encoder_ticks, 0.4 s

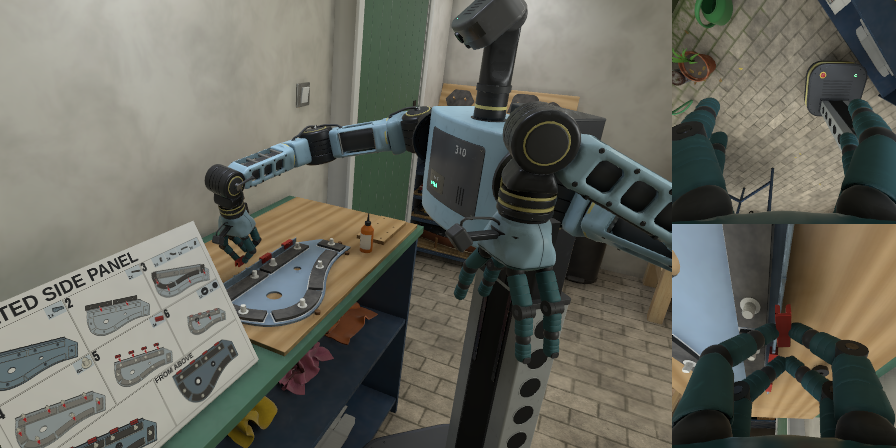R joints 72 39 -81 77 -108 103 -106, 505 -282 898, -20 -26 -95, 80 -60 -1, 6, tips 19 -11 130, 19 11 130, -19 6 130, -19 -4 130. L joints 104 107 -73 130 -73 115 -63, 272 410 1123, 0 0 -100, 0 -100 0, 112, tips 19 66 131, 19 -66 131, -19 -66 131, -19 66 131. Torso joints 723. Base. Camera 627 826 1444, -29 -88 -38, -96 29 5
2862,2494,1132,2925,815,3215,838,6,19,-11,130,19,11,130,-19,6,130,-19,-4,130,3233,3266,1214,3530,1221,3362,1326,112,19,66,131,19,-66,131,-19,-66,131,-19,66,131,723,0,0,2048

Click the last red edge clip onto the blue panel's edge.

2859,2456,1137,2877,826,3234,927,0,19,6,120,19,-18,113,-19,-22,112,-19,25,110,3233,3266,1214,3530,1222,3362,1326,112,19,66,131,19,-66,131,-19,-66,131,-19,66,131,723,0,0,2048
